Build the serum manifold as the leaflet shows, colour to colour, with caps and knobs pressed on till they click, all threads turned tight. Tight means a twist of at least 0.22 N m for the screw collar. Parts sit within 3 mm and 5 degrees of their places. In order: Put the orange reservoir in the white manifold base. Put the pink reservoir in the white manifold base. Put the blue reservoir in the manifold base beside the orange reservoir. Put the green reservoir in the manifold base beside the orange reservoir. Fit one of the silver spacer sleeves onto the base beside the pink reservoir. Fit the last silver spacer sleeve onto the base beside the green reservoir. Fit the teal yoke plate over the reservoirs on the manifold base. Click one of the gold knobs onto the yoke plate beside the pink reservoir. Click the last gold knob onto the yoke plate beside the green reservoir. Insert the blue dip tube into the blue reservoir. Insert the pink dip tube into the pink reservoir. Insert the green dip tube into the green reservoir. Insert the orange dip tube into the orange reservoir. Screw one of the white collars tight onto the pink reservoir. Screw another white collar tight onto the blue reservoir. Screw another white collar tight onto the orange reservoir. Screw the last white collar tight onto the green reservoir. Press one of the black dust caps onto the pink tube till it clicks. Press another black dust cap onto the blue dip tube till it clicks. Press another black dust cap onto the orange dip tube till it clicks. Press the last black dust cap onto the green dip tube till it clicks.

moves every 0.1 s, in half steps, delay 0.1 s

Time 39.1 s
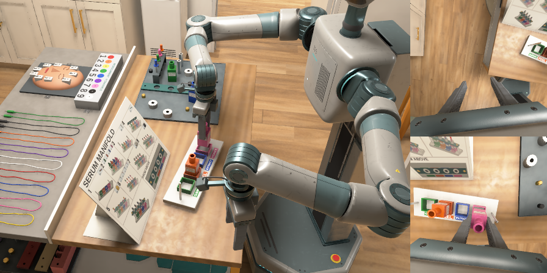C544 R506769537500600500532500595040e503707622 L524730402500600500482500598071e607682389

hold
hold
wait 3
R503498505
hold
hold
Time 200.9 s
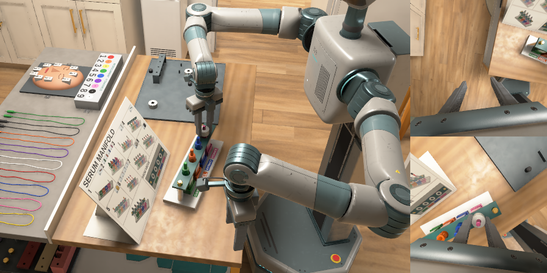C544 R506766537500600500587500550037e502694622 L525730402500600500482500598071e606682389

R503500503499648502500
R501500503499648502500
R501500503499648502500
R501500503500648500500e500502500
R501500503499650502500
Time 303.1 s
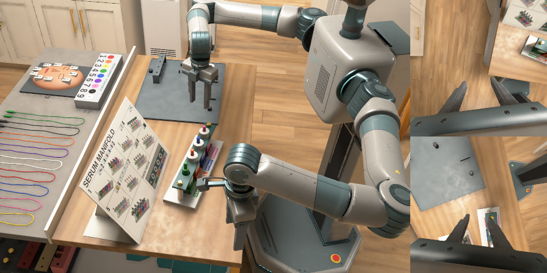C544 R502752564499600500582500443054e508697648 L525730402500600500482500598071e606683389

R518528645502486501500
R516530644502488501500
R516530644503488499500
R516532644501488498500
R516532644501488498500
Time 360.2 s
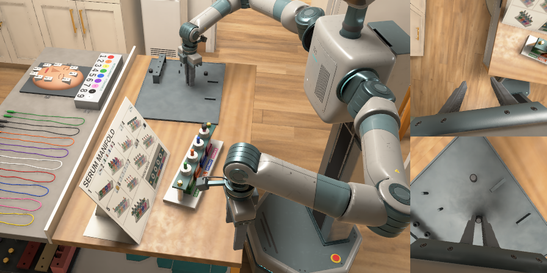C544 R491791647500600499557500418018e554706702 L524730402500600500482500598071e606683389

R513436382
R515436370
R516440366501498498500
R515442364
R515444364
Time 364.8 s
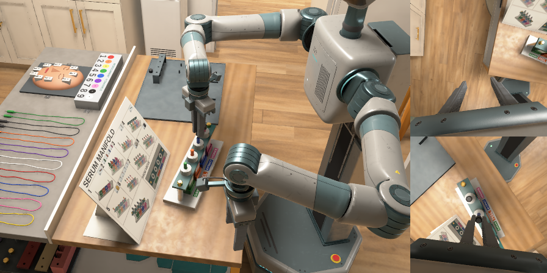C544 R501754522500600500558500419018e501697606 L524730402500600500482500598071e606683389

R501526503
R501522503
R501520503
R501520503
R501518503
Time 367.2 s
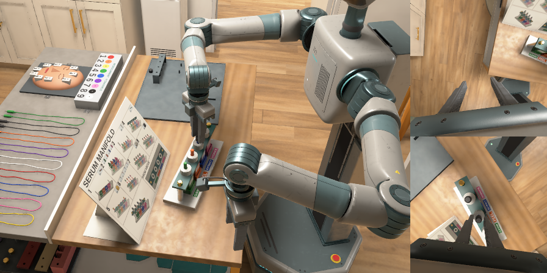C544 R501759522500600500558500419030e502700607 L525730402500600500482500598071e606683389

R503496503
R503480505
R503460516
R505452550
R506456590
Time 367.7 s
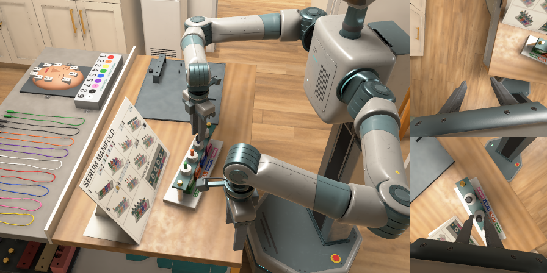C544 R501756523500600500558500419030e502699607 L524730402500600500482500598071e606683389

R508474625
R508488644
R509500648
R511508649502502501506e526506639
R511514647e535508639
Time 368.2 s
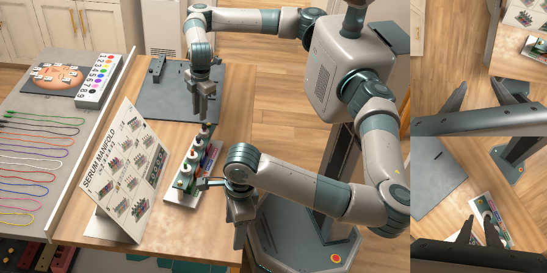C544 R502752547500600499558500419030e503697629 L524730402500600500482500598071e606683389

R511518647503500499500e543510640
R511520649e552512639
R511522649e559512635
R509522648e568510634
R509524646e577512632
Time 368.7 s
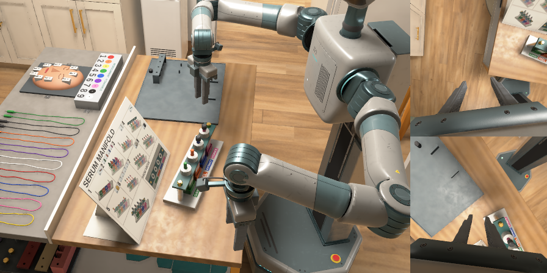C544 R504756576500600500558500418036e512699657 L525730402500600500482500598071e606683389

R509526646e586508631
R511528647
R511530647
R510528644
R510530644
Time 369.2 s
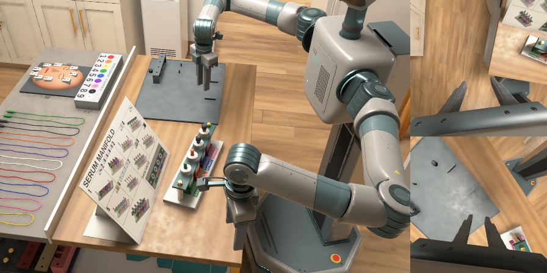C544 R506762604500600500558500418036e529701683 L525730402500600500482500598071e606683389

R510532644
R510534644500502500500
R510536644e616488577
R508538644e613484568
R509538642
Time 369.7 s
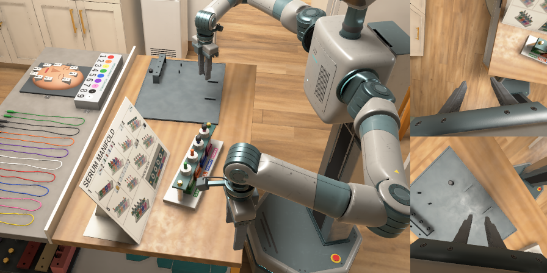C544 R507769633500600500557500418036e553701702 L525730402500600500482500598071e606683389

R509542642
R509544640
R509548633
R509550621
R508546593
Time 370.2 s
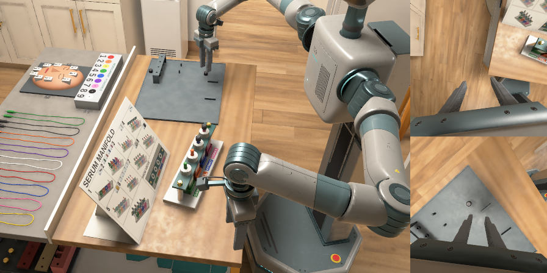C544 R509778660500600500557499418036e573697712 L525730402500600500482500598071e606683389

R506540565
R503524535
hold
hold
R502500501
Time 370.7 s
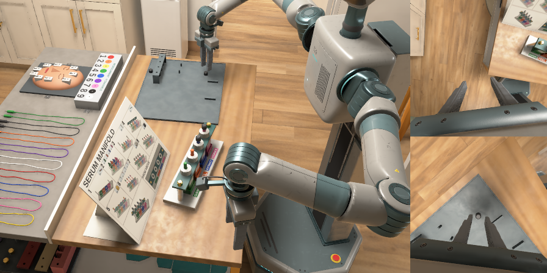C544 R510784670500600500557500418036e580696714 L524730402500600500482500598071e606683389

hold
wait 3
R501498496
hold
hold
R503498499
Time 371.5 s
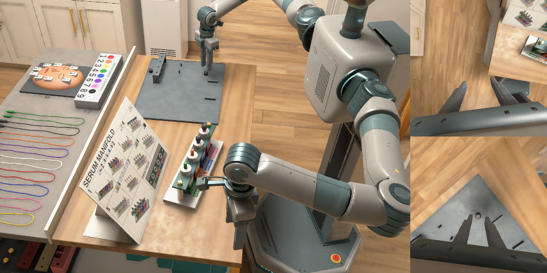C544 R510784670500600500557500418036e580696714 L524730402500600500482500598071e606683389

hold
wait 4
R501510503
R499522504
R499534504
R499538502
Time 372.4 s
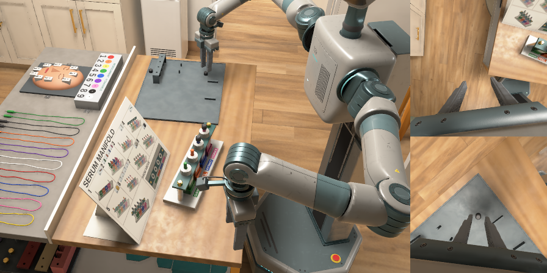C544 R510786670500600500557500418036e580696714 L525730402500600500482500598071e606683389

R502536501
R502530501
R502520501
R503510499499500502464
R503502499
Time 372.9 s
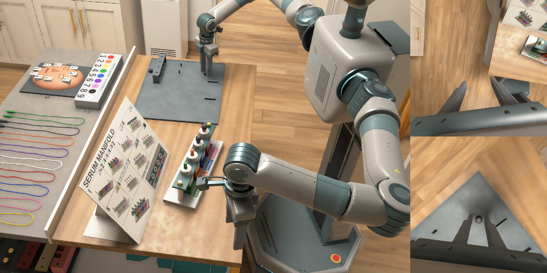C544 R509793671500600500557500418031e578698713 L524730402500600500482500598071e606683389

R503498499
hold
hold
R501478492
R499458477
R497436444
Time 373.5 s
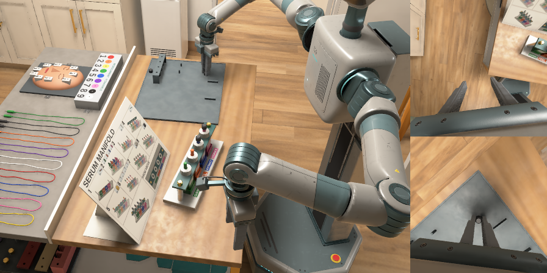C544 R510792670500600500557500418018e578698714 L524730402500600500482500598071e606683389

R495426412
R493426386
R491430371e414514466
R491438365e402510458
R493444361
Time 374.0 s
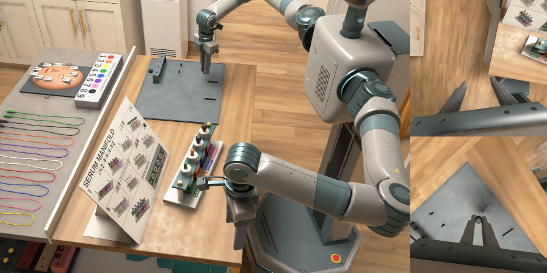C544 R508779654499600500557501418018e570699711 L525730402500600500482500598071e606683389

R493448361
R493450359
R491454358
R492456356
R492460356
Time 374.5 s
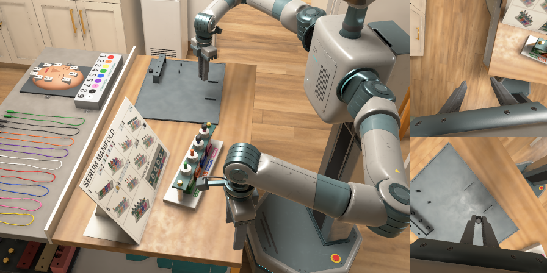C544 R506769626499600500557501418018e549701699 L524730402500600500482500598071e606683389

R492460356e384498391
R492462356e389492382
R492462355e395490378
R492464355500500500500e400490367
R492466355e409488365
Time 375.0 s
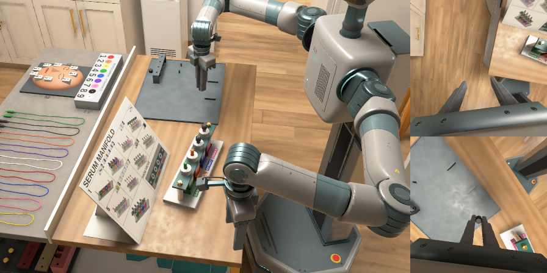C544 R503761597500600500557500418018e526701679 L524730402500600500482500598071e606682389

R492466355
R492468356
R492470356
R492470356
R491470354
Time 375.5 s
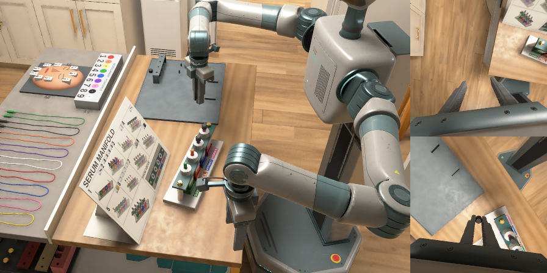C544 R501755568500600501557501418018e509698652 L524730402500600500482500598071e606683389

R491472354
R491472354
R492474356
R492476356
R492478356
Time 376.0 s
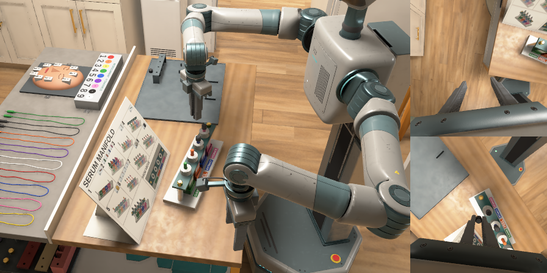C544 R498750539500600501557501418018e502695622 L524730402500600500482500598071e606683389

R491480358
R493484367
R495492393
R495498425
R496500459
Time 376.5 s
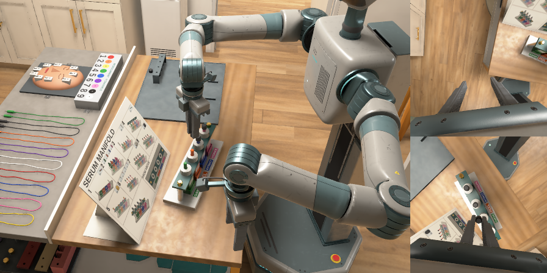C544 R496747511500600501557501418018e503691595 L525730402500600500482500598071e606683389

R499500483498498499500
hold
hold
R503498503500500500500
hold
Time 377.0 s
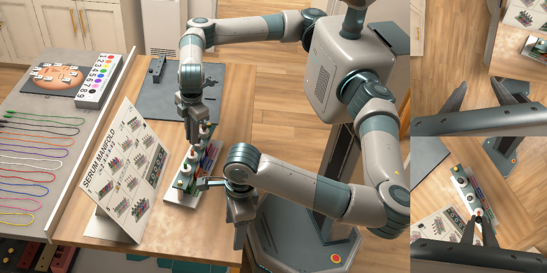C544 R496747506500600500558500418018e503691590 L524730402500600500482500598071e606683389

hold
R501498503
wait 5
R503498505
R502498507
hold
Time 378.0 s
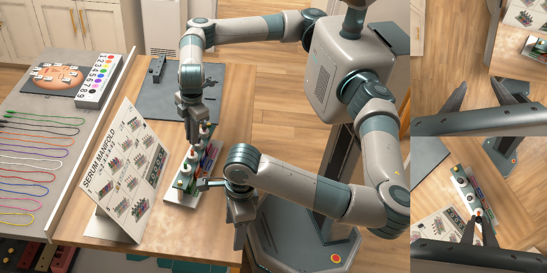C544 R496747506500600501558500418018e503691590 L525730402500600500482500598071e606683389

hold
hold
hold
R503514503
R503532503
R503548503
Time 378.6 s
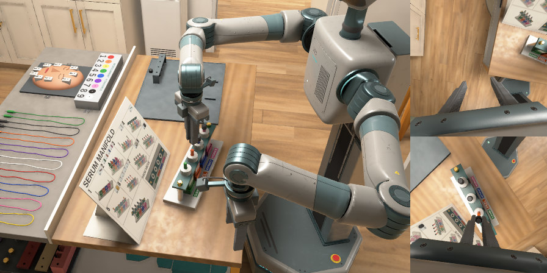C544 R496747506500600501558500418018e503692590 L525730402500600500482500598071e606683389

R503552503497500501500
R503544503
R503534503
R501526503
R501520503
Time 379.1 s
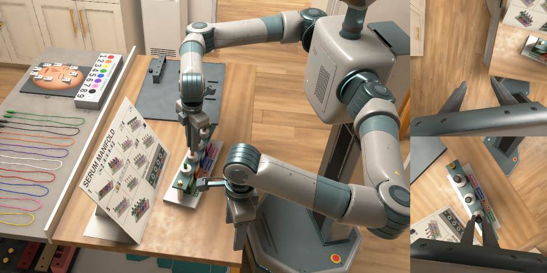C544 R496756506500600500558500418018e503697591 L524730402500600500482500598071e606683389

R501524503
R501520503
R501518503
R503524505
hold
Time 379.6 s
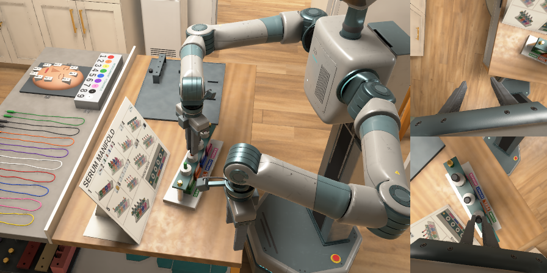C544 R496759506500600499558500418018e503699591 L525730402500600500482500598071e606683389

hold
hold
R503514505
R503506505
R503498505
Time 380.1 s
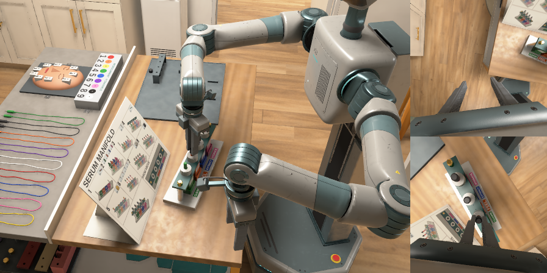C544 R496760506499600499558500418018e503699591 L525730402500600500482500598071e606683389

R503490505
hold
R503488505
hold
hold
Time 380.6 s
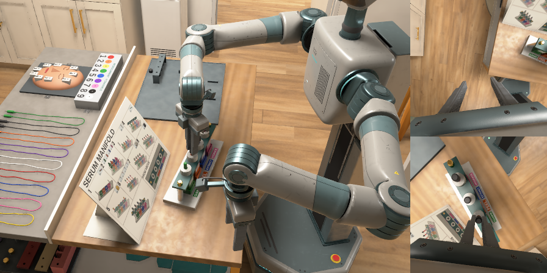C544 R496759506500600499558500418018e503699592 L524730402500600500482500598071e606683389

hold
R503496503
R503500503502500501512
hold
hold
hold
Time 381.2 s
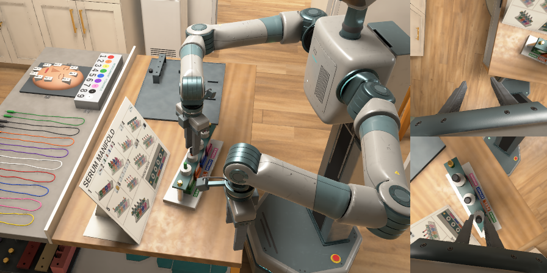C544 R496759506500600500558500418030e503699591 L525730402500600500482500598071e606683389

R501498503
R500480506
R497460516
R486450550498502499500
R474456588500506500500
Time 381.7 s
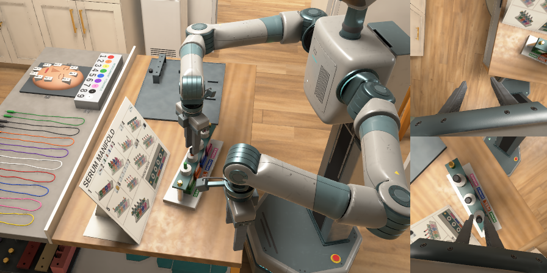C544 R496757507500600500558500418030e503697592 L524730402500600500482500598071e606683389

R463472620500508500500
R458486638500508500500
R458498642500508500500
R458504642501508498506
R458508642501508498500
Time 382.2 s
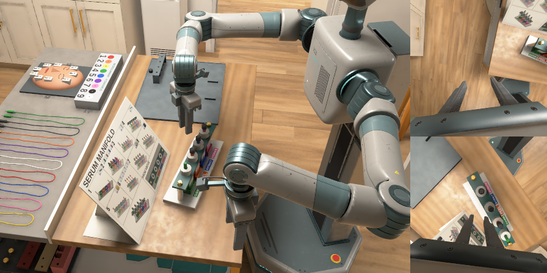C544 R489752528499600500554500416030e501695612 L524730402500600500482500598071e606683389

R456510641
R456514643500506500500
R456514643502508501500
R458516644502508501500
R458516644502508501500
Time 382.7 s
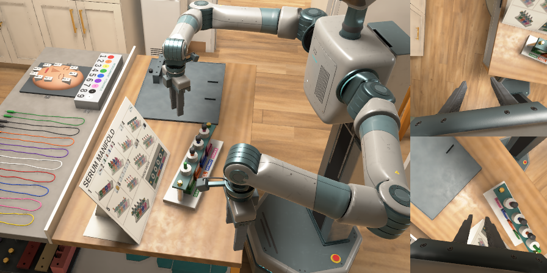C544 R481754553500600499551500414036e505697637 L525730402500600500482500598071e606683389

R458518642500508500500
R456520641500508500500
R456520641500508500500e539504586
R456520643502508501500
R456520643502508501500
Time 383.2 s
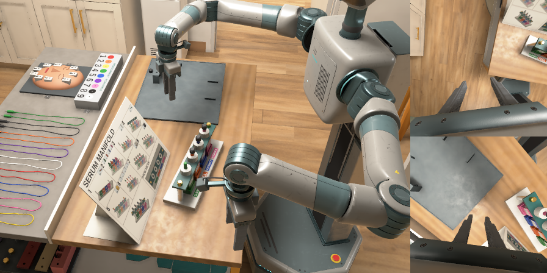C544 R471758584500600500545500411036e513699658 L525730402500600500482500598071e606683389

R458522642502508501500
R458524642500508500500
R458524642500508500500
R456524641500508500500
R456524641
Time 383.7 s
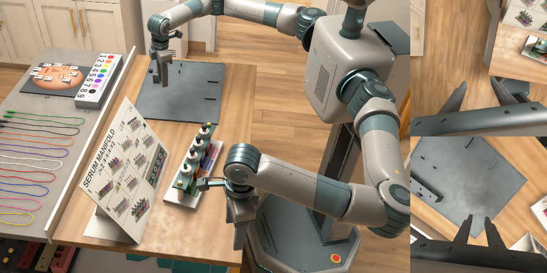C544 R463763611500600500540500409036e522700673 L525730402500600500482500598071e606683389

R456526641502508501500
R457526640502508501500
R457528640502508501500
R457528640501508503500e515504518
R457530640501508503500e508504509
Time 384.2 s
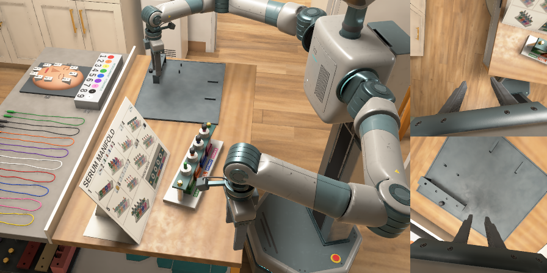C544 R454768639501600500536500407036e528702681 L525730402500600500482500598071e606683389

R459530638e501500503
R461532634502506501500e496504492
R464532625502506501500e487510483
R470528600501506503500
R479524571
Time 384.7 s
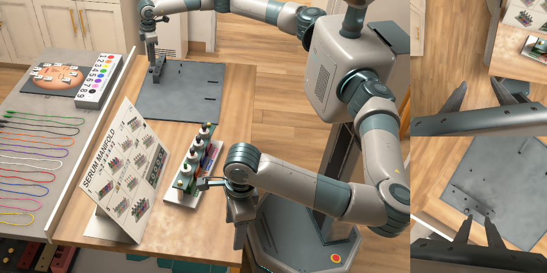C544 R445774666501600500531500405036e529702682 L525730402500600500482500598071e606683389

R490514539
hold
hold
hold
R502498501
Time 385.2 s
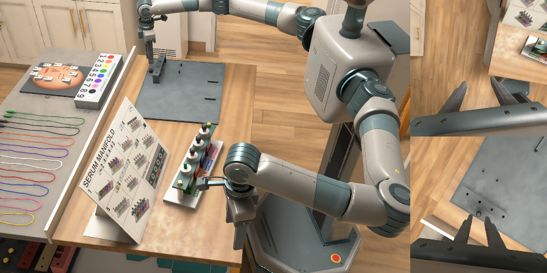C544 R442778675500600500530500404036e528704680 L524730402500600500482500598071e606683389

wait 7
R501498498
R501498496
hold
hold
hold
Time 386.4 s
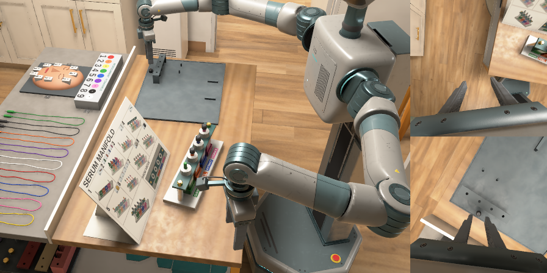C544 R442778675500600501530501404036e528704680 L524730402500600500482500598071e606683389

hold
R504512501
R504526501
R504548501
R502560501498502499500
R502560501
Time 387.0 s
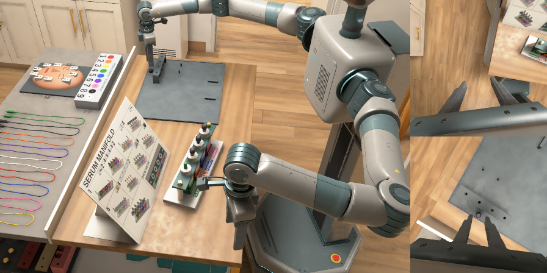C544 R442781675500600501530501404036e527705680 L525730402500600500482500598071e606683389

R502550501
R503540499
R503530499
hold
R502508501500500500464
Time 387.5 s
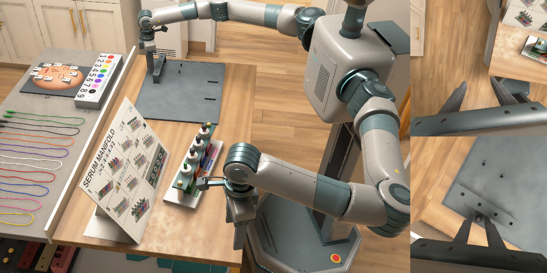C544 R442792675500600500529500404036e527710678 L524730402500600500482500598071e606683389

R502500501
hold
hold
R503476499
R504452495
R509418478
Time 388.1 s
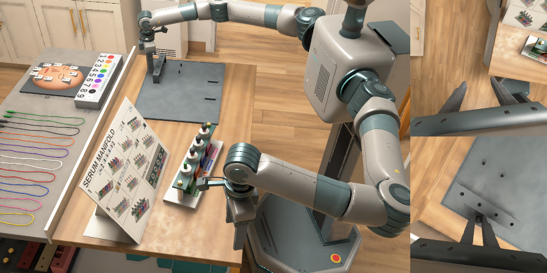C544 R442792675501600500529500404018e526711677 L524730402500600500482500598071e606683389

R517398455
R524394426
R529402404
R533416387
R536428377
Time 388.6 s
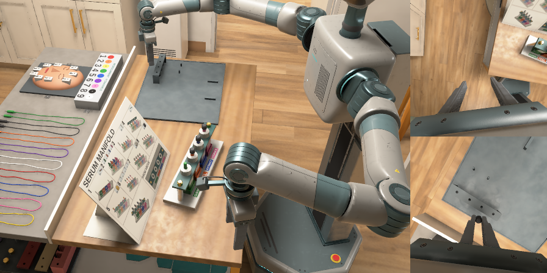C544 R445775665500600500529500404018e529703682 L525730402500600500482500598071e606683389

R538438371
R539446367
R539452366
R540458364e468482462
R540460364500498500500e465484457
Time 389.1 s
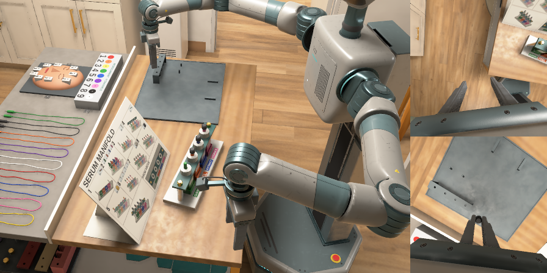C544 R451763640500600500529500404018e527699680 L524730402500600500482500598071e606683389

R541464362
R542468362
R541468362
R541472362
R541474362
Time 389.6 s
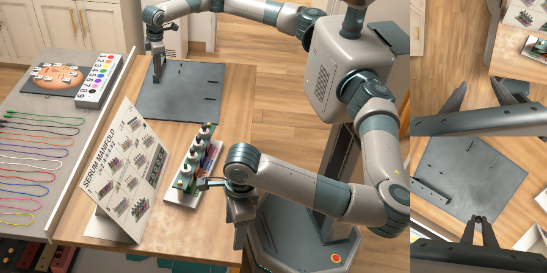C544 R459756612500600501530501404018e520697671 L524730402500600500482500598071e606683389

R541476360
R541476360
R541478360
R541478360
R541480362e460484397
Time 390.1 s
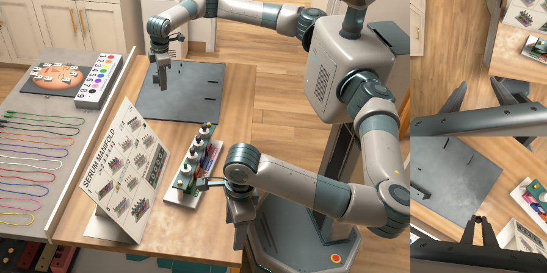C544 R466751584500600501530501404018e511695655 L524730402500600500482500598071e606683389

R541482362
R541484362
R541486360
R541486360
R541488360
